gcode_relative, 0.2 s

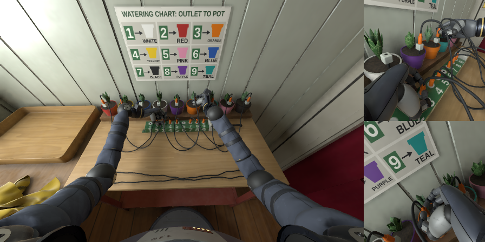R 709 -72 145, 57 70 -42, 78 -62 2, 1, tips 18 36 106, 19 58 108, 6 45 63, -10 43 56, -22 42 51. L 604 101 53, -29 -63 -72, -86 50 -8, 0, tips 18 -36 105, 19 -57 108, 6 -45 63, -10 -43 56, -22 -42 51. Base. Head 0 48. Camera 126 0 593, 67 0 -74, 0 -100 0

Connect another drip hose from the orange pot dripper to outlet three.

T1 G91 G1 X0.0 Y0.4 Z-0.5 A-1.1 B-0.3 C0.0 S0.0
T1 M100 (thumb) 0.7 0.9 0.1
T1 M100 (index) 0.5 -1.4 -0.9
T2 G91 G1 X0.0 Y-0.2 Z-5.0 A-1.2 B-2.1 C0.0 S0.0
